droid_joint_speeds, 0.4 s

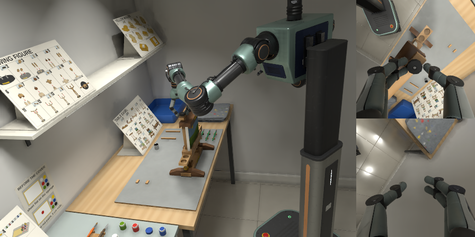R joints 17 6 114 -2 -106 8, 553 -289 361, 43 -13 -89, 88 -14 45, 36, tips 0 -27 146, 12 26 146, -12 26 146. L joints 3 64 114 67 -103 -83, 407 435 366, 0 0 -100, 27 96 0, 32, tips 0 25 146, 12 -24 147, -12 -24 147. Torso joints 931. Base. Camera -786 1166 992, 78 -46 -42, -56 -81 -15

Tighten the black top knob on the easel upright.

[0.00, 0.00, 0.00, 0.00, 0.00, 0.00, 0.71, 0.000, 0.000, 0.000, 0.000, 0.000, 0.000, 0.000, 0.000, 0.000, -0.01, 0.02, 0.01, 0.01, 0.02, 2.09, 0.74, 0.000, 0.000, 0.000, 0.000, 0.000, 0.000, 0.000, 0.000, 0.000, 0.000, 0.000, 0.000, 0.000]
